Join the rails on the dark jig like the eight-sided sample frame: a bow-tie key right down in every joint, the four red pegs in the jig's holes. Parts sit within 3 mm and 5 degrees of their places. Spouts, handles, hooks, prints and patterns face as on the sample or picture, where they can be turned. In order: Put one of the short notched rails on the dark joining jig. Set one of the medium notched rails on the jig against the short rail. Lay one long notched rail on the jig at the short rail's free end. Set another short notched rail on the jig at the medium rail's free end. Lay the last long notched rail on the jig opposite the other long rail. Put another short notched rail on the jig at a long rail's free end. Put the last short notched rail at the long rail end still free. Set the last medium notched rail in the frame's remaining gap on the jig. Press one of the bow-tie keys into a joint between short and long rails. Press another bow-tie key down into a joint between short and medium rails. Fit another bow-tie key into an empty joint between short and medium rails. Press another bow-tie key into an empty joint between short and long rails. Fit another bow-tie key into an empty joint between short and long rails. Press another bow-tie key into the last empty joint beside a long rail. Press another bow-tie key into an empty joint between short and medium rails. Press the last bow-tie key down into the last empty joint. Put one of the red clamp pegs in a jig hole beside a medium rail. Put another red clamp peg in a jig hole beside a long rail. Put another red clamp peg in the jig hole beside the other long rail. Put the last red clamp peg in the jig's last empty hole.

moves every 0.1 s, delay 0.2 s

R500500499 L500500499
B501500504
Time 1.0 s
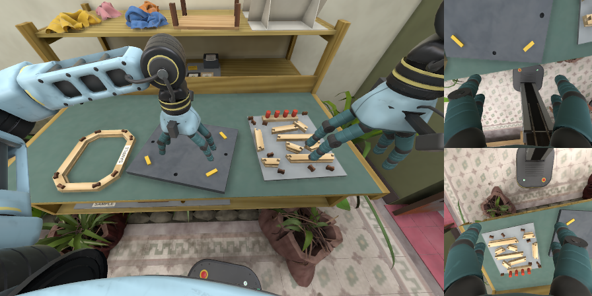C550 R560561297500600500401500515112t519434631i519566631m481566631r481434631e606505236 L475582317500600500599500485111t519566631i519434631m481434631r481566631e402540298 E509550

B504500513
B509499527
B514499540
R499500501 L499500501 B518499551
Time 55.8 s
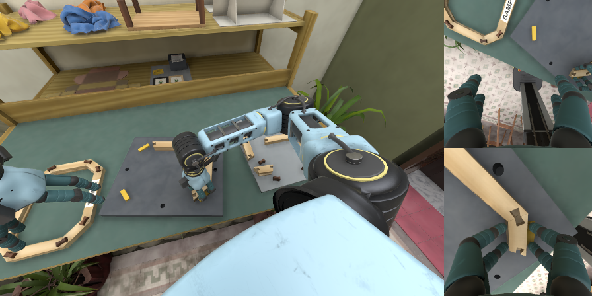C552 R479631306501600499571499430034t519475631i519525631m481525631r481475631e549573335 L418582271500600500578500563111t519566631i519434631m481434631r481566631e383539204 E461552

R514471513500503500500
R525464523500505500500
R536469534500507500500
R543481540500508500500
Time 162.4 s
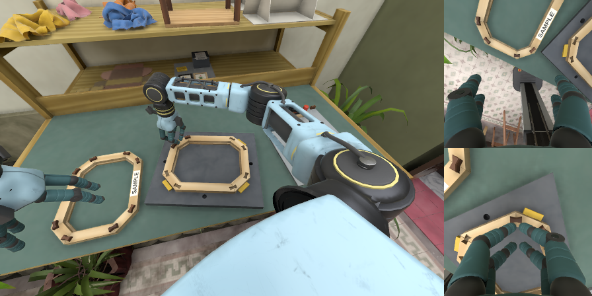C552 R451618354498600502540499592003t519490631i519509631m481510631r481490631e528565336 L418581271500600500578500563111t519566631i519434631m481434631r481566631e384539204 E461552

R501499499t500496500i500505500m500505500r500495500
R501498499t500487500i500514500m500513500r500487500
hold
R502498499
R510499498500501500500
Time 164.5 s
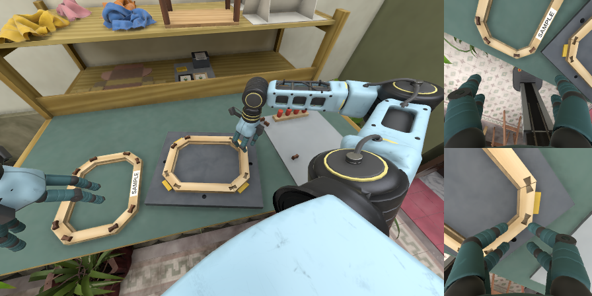C552 R527618346499600501572500570030t519477631i519523631m481523631r481477631e595549313 L418581271500600500578500563111t519566631i519434631m481434631r481566631e383539204 E461552

R569499492499510499500
R569499492499510499500
R568500491499510499500
R565504491500510499500
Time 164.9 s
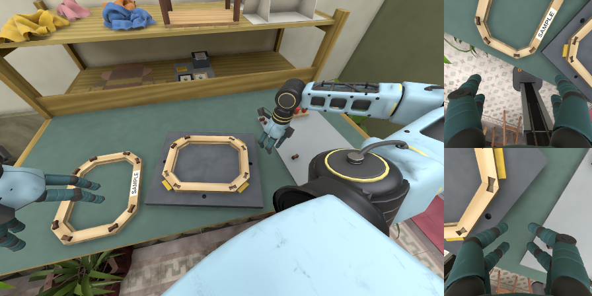C552 R550618344499600500579500561030t519477631i519523631m481523631r481477631e605541294 L418581271500600500578500563111t519566631i519434631m481434631r481566631e383539205 E461552

R561509492500509499500e506491464
R551517494500508499500
R539523495500506499500
R525521496
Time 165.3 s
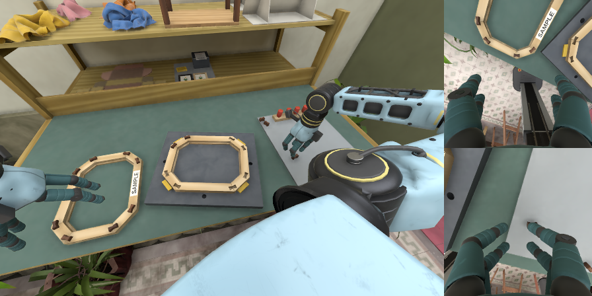C552 R572621342499600500586500552030t519477631i519523631m481523631r481477631e608537281 L418581271500600500578500563111t519566631i519434631m481434631r481566631e383539205 E461552

R513514497500502499500
R505506498
hold
hold
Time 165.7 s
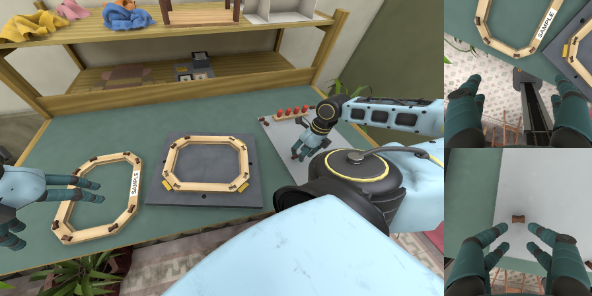C552 R578627341500600500587500549030t519477631i519523631m481523631r481477631e608537280 L418581271500600500578500563111t519566631i519434631m481434631r481566631e383539205 E461552

hold
hold
hold
R499499498
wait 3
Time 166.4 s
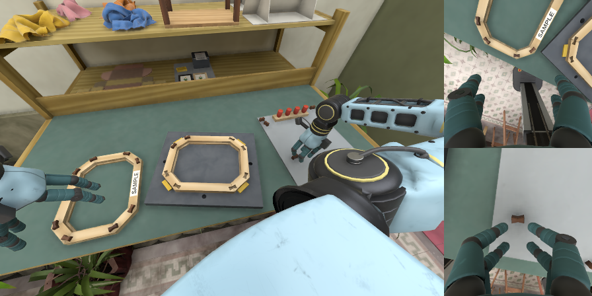C552 R578627341500600500587500549030t519477631i519523631m481523631r481477631e608537280 L418581271500600500578500563111t519566631i519434631m481434631r481566631e383539205 E461552

R500506499
R500513499
R500518499
R500518499
R500515499
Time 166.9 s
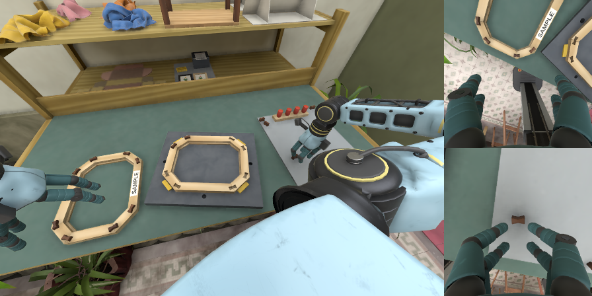C552 R578630341500600500587500549030t519477631i519523631m481523631r481477631e608537282 L418581271500600500578500563111t519566631i519434631m481434631r481566631e383539205 E461552

R500510499
hold
hold
hold
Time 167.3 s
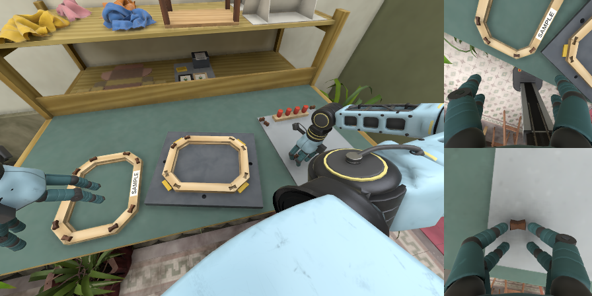C552 R578635341500600500587500549030t519477631i519523631m481523631r481477631e608538284 L418581271500600500578500563111t519566631i519434631m481434631r481566631e383539205 E461552

Rt500505500i500495500m500494500r500506500
hold
Rt500505500i500495500m500494500r500506500
Ri500498500m500495500r500505500
Rt500506498i500492497m500492497r500508497
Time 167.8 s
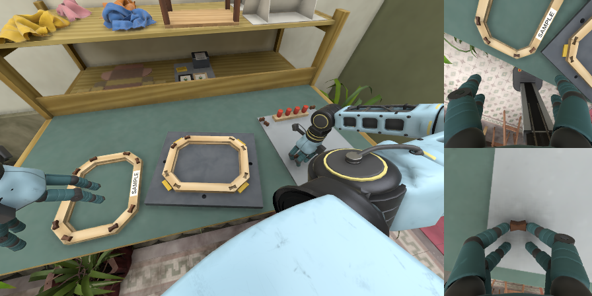C552 R578635341500600500587500549023t519481631i519520631m481518631r481482631e608538284 L418581271500600500578500563111t519566631i519434631m481434631r481566631e383539205 E461552

Rt500511495i500483493m500485493r500515493
Rt500515494i500477490m500481490r500519490
Rm500486493
R500497499t500514495i500476490m500489495r500511495
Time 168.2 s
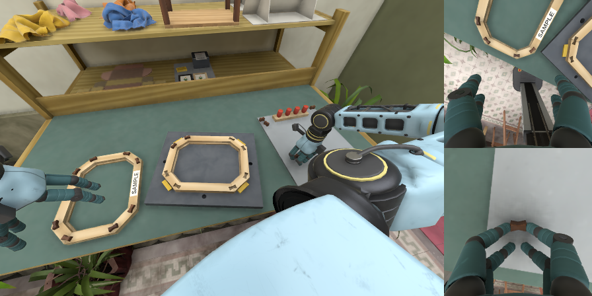C552 R578635341500600500587500549020t519483630i519519631m481507627r481493628e608538284 L418581271500600500578500563111t519566631i519434631m481434631r481566631e383539205 E461552

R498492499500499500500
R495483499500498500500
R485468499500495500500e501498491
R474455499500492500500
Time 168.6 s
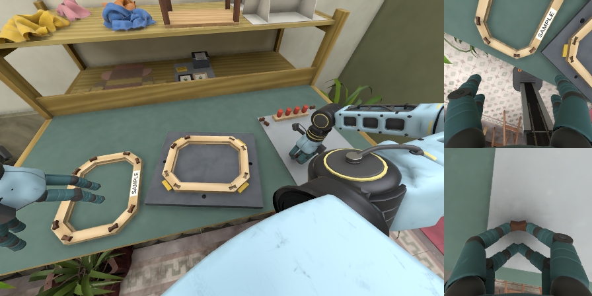C552 R578633341500600500587500549019t519483630i519518631m481506627r481494627e608538283 L418581271500600500578500563111t519566631i519434631m481434631r481566631e383539205 E461552

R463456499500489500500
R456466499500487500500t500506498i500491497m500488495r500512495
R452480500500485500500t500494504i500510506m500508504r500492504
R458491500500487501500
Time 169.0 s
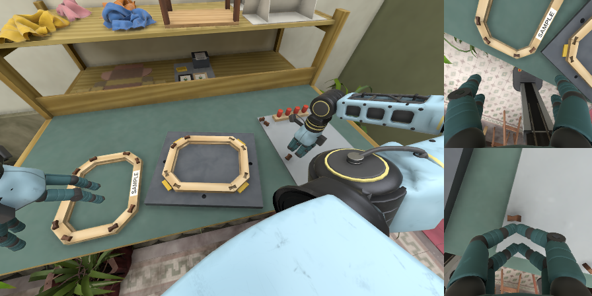C552 R569620342501600500582499557000t519492627i519504626m481506627r481494627e608537283 L418581271500600500578500563111t519566631i519434631m481434631r481566631e383539205 E461552

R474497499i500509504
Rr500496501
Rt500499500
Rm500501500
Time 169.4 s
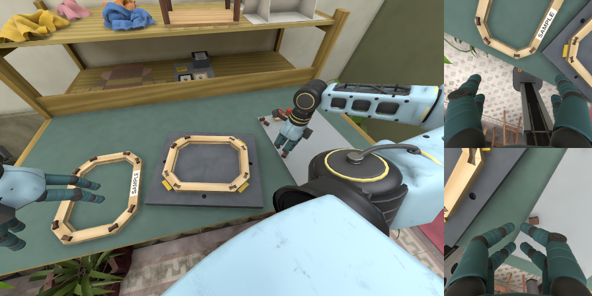C552 R556616342500600500574500568010t519487631i519513631m481512631r481487631e607538288 L418581271500600500578500563111t519566631i519434631m481434631r481566631e383539204 E461552

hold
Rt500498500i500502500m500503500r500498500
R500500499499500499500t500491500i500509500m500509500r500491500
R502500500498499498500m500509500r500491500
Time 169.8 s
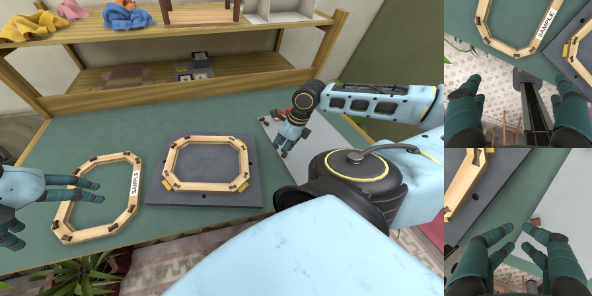C552 R556616342500600500574500568012t519486631i519514631m481514631r481486631e607538289 L418581271500600500578500563111t519566631i519434631m481434631r481566631e383539205 E461552

R505500502496498494500
R508500504492496490500
R510501506489495487500
R512502507487494485500
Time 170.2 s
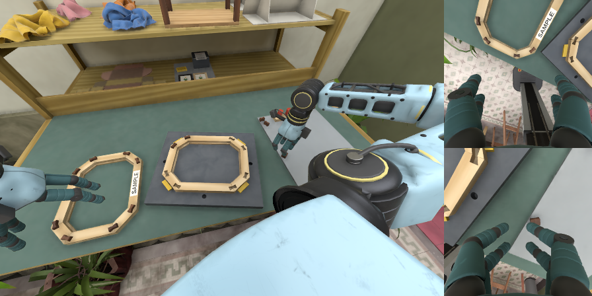C552 R557617342504600497573499569028t519478631i519522631m481522631r481478631e605539293 L418581271500600500578500563111t519566631i519434631m481434631r481566631e383539205 E461552

R513502507487494484500
R514502507486494483500
R513502506486494484500
R512504506486495485500
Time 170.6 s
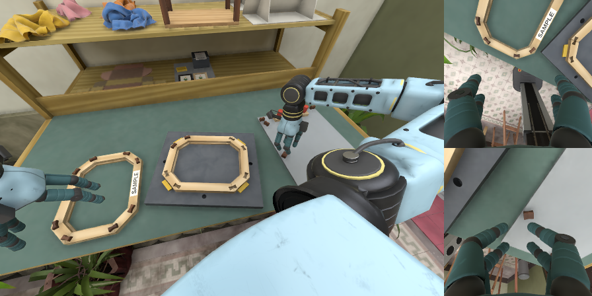C552 R562617344522596483567498574029t519477631i519523631m481523631r481477631e601543304 L418581271500600500578500563111t519566631i519434631m481434631r481566631e383539204 E461552

R510510505488496487500
R508516504491497490500
R506516502494497493500
R504512500
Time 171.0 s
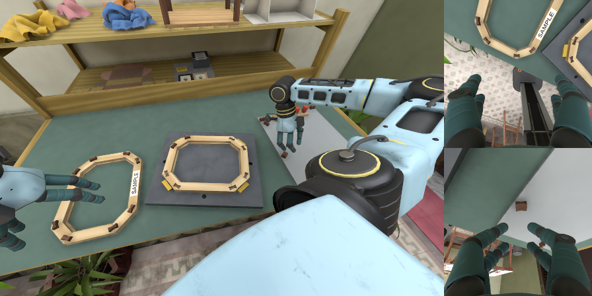C552 R566620347539587469563499578029t519477631i519523631m481523631r481477631e596549313 L418581271500600500578500563111t519566631i519434631m481434631r481566631e383539204 E461552

R502507499499499498500
hold
hold
hold
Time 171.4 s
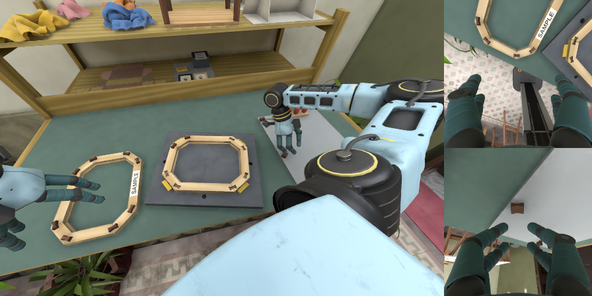C552 R568624347543584467561500579029t519477631i519523631m481523631r481477631e594551315 L418581271500600500578500563111t519566631i519434631m481434631r481566631e383539204 E461552

R499507499
R499514499
R499522498
R500524499
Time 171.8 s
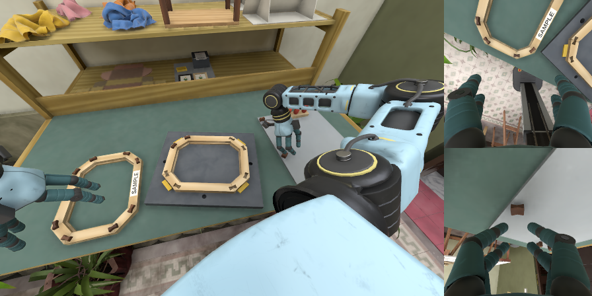C552 R567626347544584467561500579029t519477631i519523631m481523631r481477631e594551315 L418581271500600500578500563111t519566631i519434631m481434631r481566631e383539204 E461552

R500520498
R500513499
R500506499
hold
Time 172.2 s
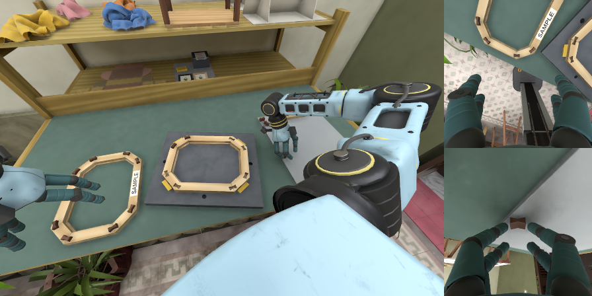C552 R568633347544583466561500579029t519477631i519523631m481523631r481477631e592553317 L418581271500600500578500563111t519566631i519434631m481434631r481566631e383539204 E461552

hold
R499500498500500501500
hold
hold
Rt500505500i500495500m500495500r500505500
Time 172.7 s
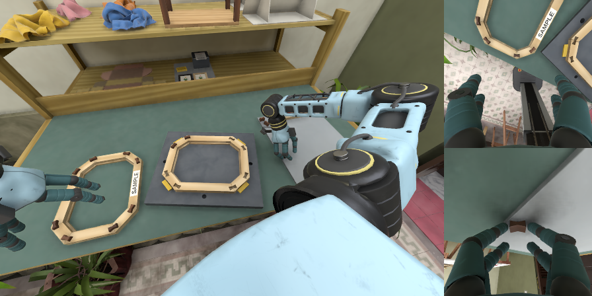C552 R567634347543584467561500579030t519477631i519523631m481523631r481477631e592554317 L418581271500600500578500563111t519566631i519434631m481434631r481566631e383539205 E461552

R500499499
Rt500505500i500494500m500495500r500505500
Rt500505500i500494500m500495500r500505500
Rt500501500i500498500m500499500r500501500
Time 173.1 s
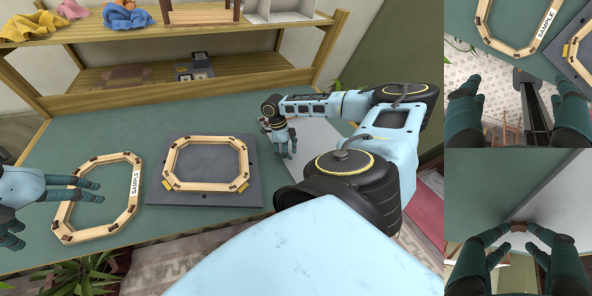C552 R567634347543584467561500579023t519482631i519521632m481519631r481481631e592554317 L418581271500600500578500563111t519566631i519434631m481434631r481566631e383539204 E461552

Rt500505498i500490497m500493498r500507498
Rt500510495i500483493m500487494r500513494
Rt500511496i500481493m500486494r500514494
Rt500506498i500488496m500496498r500504498
Rt500505499i500491497m500503502r500497502
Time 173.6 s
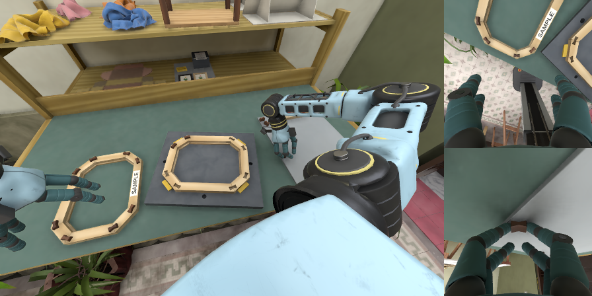C552 R567634347543584467561500579020t519483630i519519631m481509628r481491628e592553317 L418581271500600500578500563111t519566631i519434631m481434631r481566631e383539204 E461552

R500497499
R500493499m500502501r500498501
R500488499
R500484498
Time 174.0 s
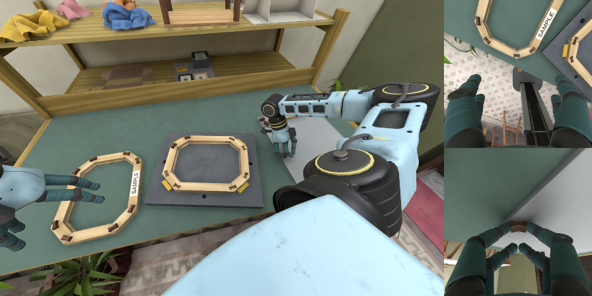C552 R567634347543584467561500579020t519483631i519519631m481509629r481491628e592553317 L418581271500600500578500563111t519566631i519434631m481434631r481566631e383539204 E461552

R499483499501500500500
R498484500502499502500
R495487503504497505500
R492490507506495509500
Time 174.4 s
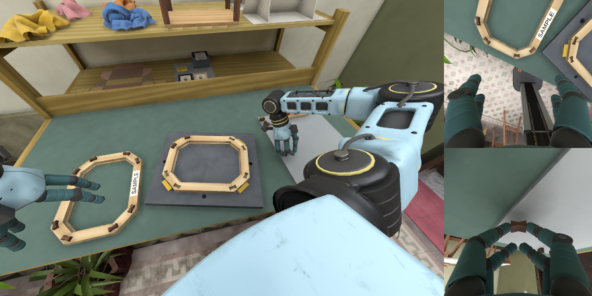C552 R567629347543584467561500579020t519483631i519519631m481510629r481490628e594551315 L418581271500600500578500563111t519566631i519434631m481434631r481566631e383539204 E461552

R488492509508493512500
R487494510509492513500
R486495510510491514500
R487495511510492515500
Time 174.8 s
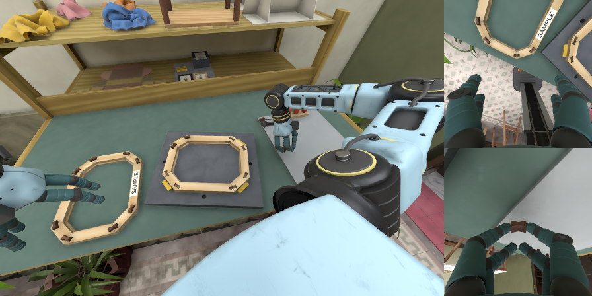C552 R564626350535590476556500583020t519483631i519519631m481510629r481490628e596548312 L418581271500600500578500563111t519566631i519434631m481434631r481566631e383539204 E461552

R487496511509492516500
R487497511509492516500t500507497i500489496m500498499r500502499
R487497511508492516500t500508497i500487495m500496498r500504498e508496487
R487497511508491516500t500505498i500491497m500501500r500499500
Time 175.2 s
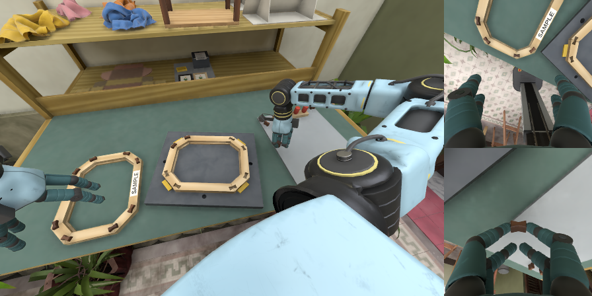C552 R559624355520597489548500588020t519483631i519519631m481510629r481490628e599545308 L418581271500600500578500563111t519566631i519434631m481434631r481566631e383539205 E461552

R487498511508491516500
R488498511507491516500m500502501r500498501
R487499511507492517500t500507498i500489497m500499500r500501500
R487500512506492517500t500508498i500487496m500496499r500504499
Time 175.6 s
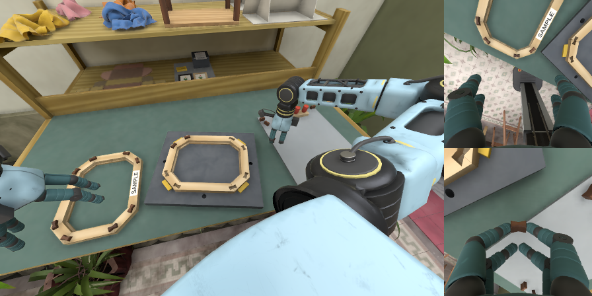C552 R554624359502600499538500593020t519483631i519519631m481509628r481491628e601544304 L418581271500600500578500563111t519566631i519434631m481434631r481566631e383539205 E461552

R487501511506492517500t500507498i500489496m500498499r500502499
R487501512505492517500t500508497i500487495m500498499r500502499
R488501511505492517500t500509496i500485494m500497498r500503498
R488501512505492517500t500505498i500491497m500502501r500497501
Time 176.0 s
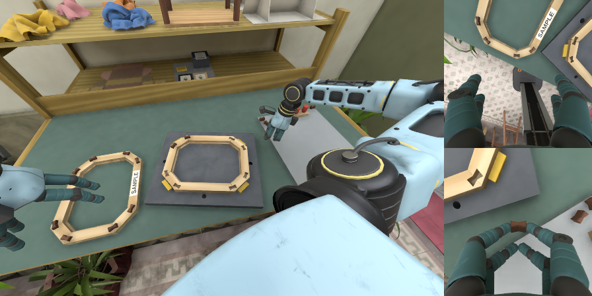C552 R549624364482598505529500596020t519483631i519519631m481508628r481493628e602544303 L418581271500600500578500563111t519566631i519434631m481434631r481566631e383539205 E461552

R487502512505491517500r500497501
R487502512504491517500t500505499
R487503512503491517500
R487503512503492518500
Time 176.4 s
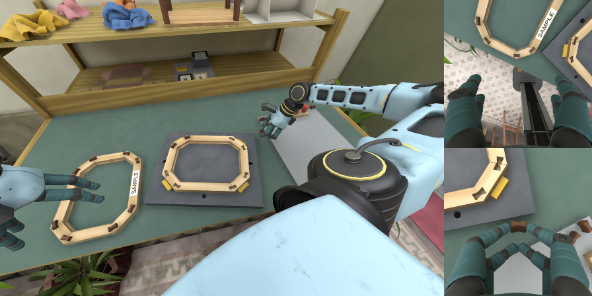C552 R544625368462592507518500598020t519483630i519519631m481509628r481491628e602546303 L418581271500600500578500563111t519566631i519434631m481434631r481566631e383539205 E461552

R487504512503492518500
R488504512502492517500
R489504510502493515500
R492503507502495511500
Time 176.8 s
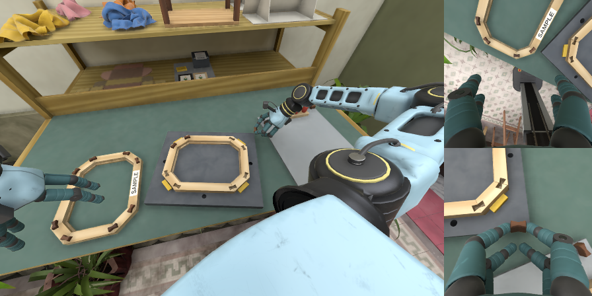C552 R539626372443582504508500600020t519482631i519519631m481509628r481490628e600549307 L418581271500600500578500563111t519566631i519434631m481434631r481566631e383539204 E461552

R495505504
R498509501501499503500
R500514499
R500515499
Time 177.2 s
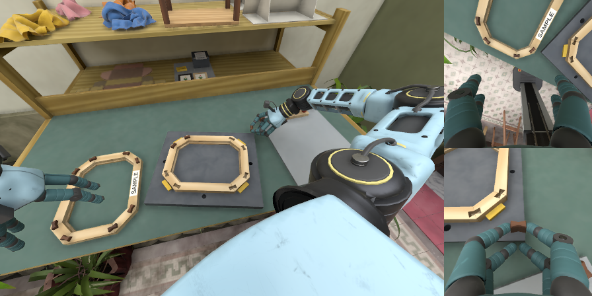C552 R536628375433574502503500600020t519482631i519519631m481509628r481490628e597552310 L418581271500600500578500563111t519566631i519434631m481434631r481566631e383539204 E461552

R500514499
R500511499
R500508498
R500504498
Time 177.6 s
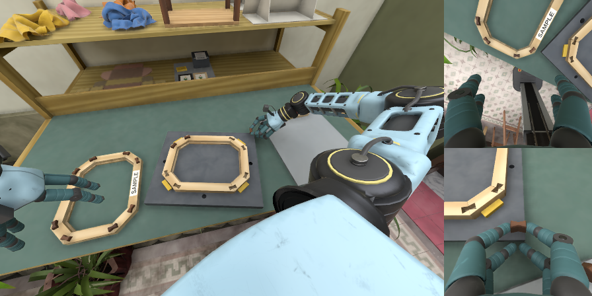C552 R536633375432574502502500600020t519482631i519519631m481509628r481490628e596553313 L418581271500600500578500563111t519566631i519434631m481434631r481566631e383539204 E461552

hold
hold
hold
Rt500503499i500496499
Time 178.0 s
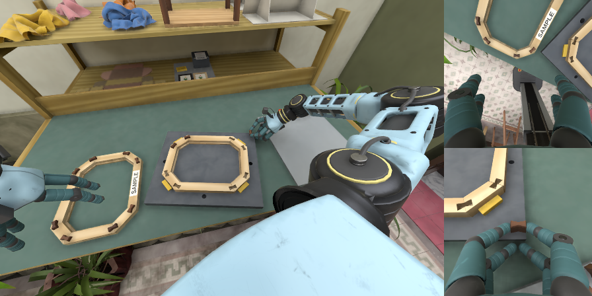C552 R536635375432574502503499600021t519482631i519520631m481509628r481490628e596553313 L418581271500600500578500563111t519566631i519434631m481434631r481566631e383539204 E461552

Rt500501500i500501500
Rt500498500i500502500m500502500r500498500
Rt500495500i500504500m500505500r500495500
Rt500493500i500505500m500510501r500491501
Rt500496500i500503500m500511502r500490502
Ri500501500m500509502r500492502
Ri500499500r500494502
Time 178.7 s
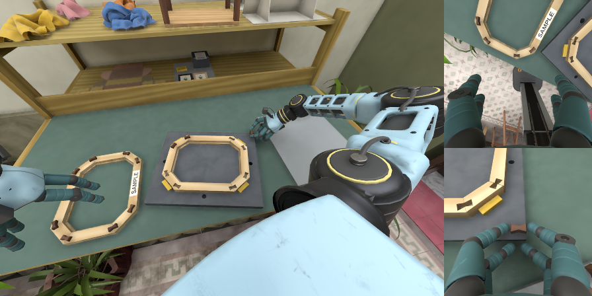C552 R536635375432574502503499600031t519477631i519524631m481516629r481484629e596553313 L418581271500600500578500563111t519566631i519434631m481434631r481566631e383539204 E461552

Rm500504501
hold
Rr500498500
Rr500499500
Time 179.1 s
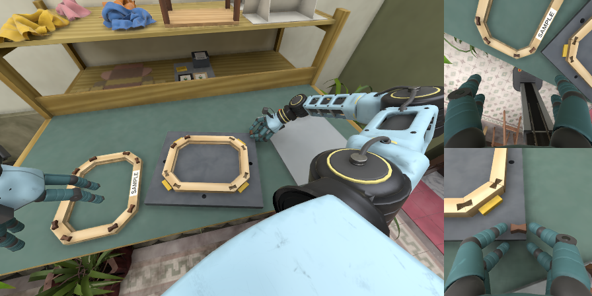C552 R536635375432574502503499600032t519476631i519524631m481524631r481477631e596553313 L418581271500600500578500563111t519566631i519434631m481434631r481566631e383539204 E461552

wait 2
R500493499
R500486499
R500478499
R500473498
R500478498500500498500
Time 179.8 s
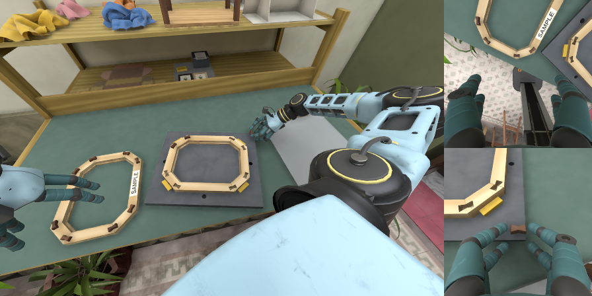C552 R536632375433574502503499600032t519476631i519524631m481524631r481476631e597552311 L418581271500600500578500563111t519566631i519434631m481434631r481566631e383539204 E461552

R500487499500500495500
R499493499499499490500
R498495499499499485500
R498495498499500482500
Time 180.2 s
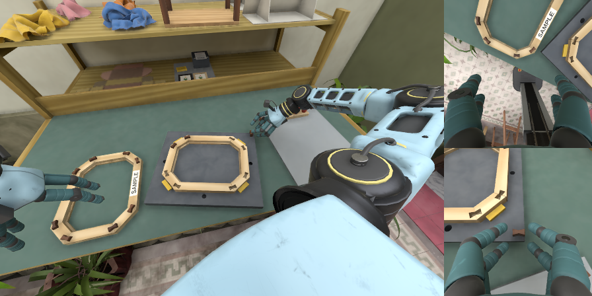C552 R536626375435576502503499600032t519476631i519524631m481524631r481476631e598551310 L418581271500600500578500563111t519566631i519434631m481434631r481566631e383539205 E461552

R499494498500500480500
R499494498500500479500
R499494499500500479500
R499495499500500479500
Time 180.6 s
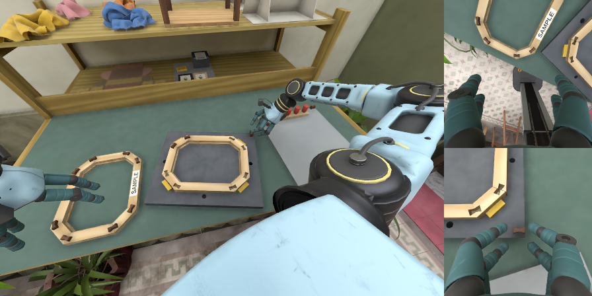C552 R536624375453588501502500600032t519476631i519524631m481524631r481476631e597550311 L418581271500600500578500563111t519566631i519434631m481434631r481566631e383539204 E461552

R499495500500500479500
R498495499500500480500
R498494499500501480500
R499495499500501482500
